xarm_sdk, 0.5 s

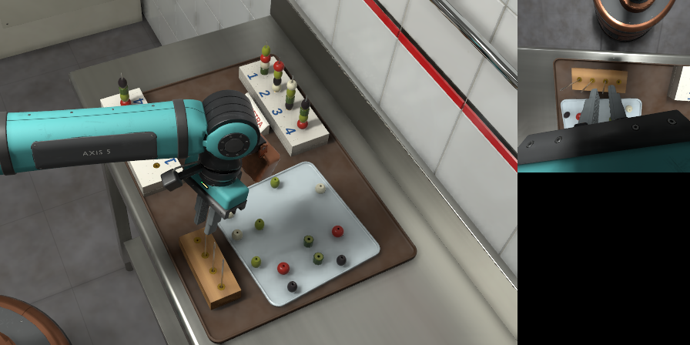R 519 -304 145, -21 0 -98, 0 100 0, 17. Camera 109 -810 1132, 44 42 -79, 74 -67 5
arm.set_servo_cartesian([518.6, -303.7, 145.0, 179.9, -12.1, -180.0])
arm.set_gripper_position(131)

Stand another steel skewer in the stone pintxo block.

arm.set_servo_cartesian([518.6, -303.0, 129.9, 179.9, -12.0, -180.0])
